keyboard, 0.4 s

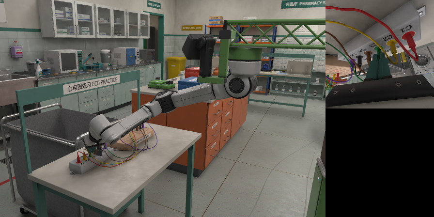R -353 541 1180, -38 77 51, -81 -1 -59, 5. Base. Camera 625, 0 26 96, 100 -1 0

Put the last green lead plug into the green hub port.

> z15
